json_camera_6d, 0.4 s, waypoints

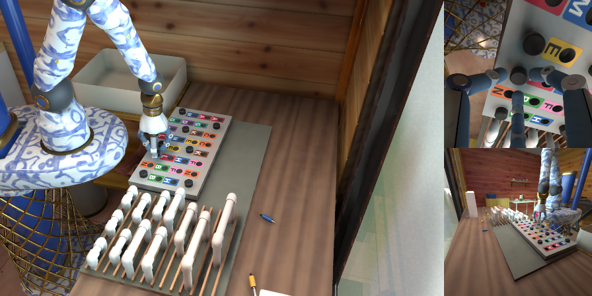R -219 6 1298, -5 79 62, 90 30 -31, 33, tips 0 -24 145, 21 13 145, -22 12 146. Base. Camera 920, 1 -76 -65
{"arm": {"position": [-0.219, 0.006, 1.298], "rotation": [0.428, -0.540, 0.725, 0.902, 0.303, -0.308], "gripper": 0.033, "thumb": [0.000, -0.024, 0.145], "index": [0.021, 0.013, 0.145], "middle": [-0.022, 0.012, 0.146]}, "base": [0.000, 0.000, 0.000]}

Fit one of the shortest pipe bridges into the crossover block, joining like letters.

{"arm": {"position": [-0.210, 0.015, 1.220], "rotation": [0.375, -0.574, 0.728, 0.922, 0.313, -0.229], "gripper": 0.060, "thumb": [0.000, -0.038, 0.147], "index": [0.032, 0.019, 0.146], "middle": [-0.033, 0.019, 0.147]}, "base": [0.000, 0.000, 0.000]}
